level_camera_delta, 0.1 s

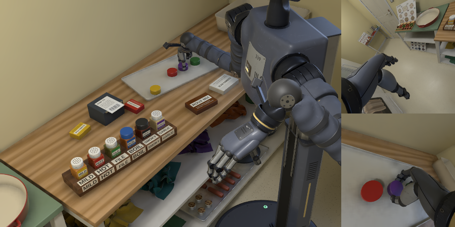R -15 1211 1976, 0 100 -1, -14 1 99, 44, tips 15 17 124, 24 76 125, 6 76 125, -10 40 63, -21 39 57. L 105 774 783, 0 100 0, 96 0 28, 96, tips 15 12 123, 21 -106 124, 4 -106 125, -13 -107 122, -28 -104 102. Base. Camera 1238, -4 61 79, 100 6 0

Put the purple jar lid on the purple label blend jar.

R500500500500500500485t502528493i498484497m500485496r500500498l501501498 L500500500 B500500500
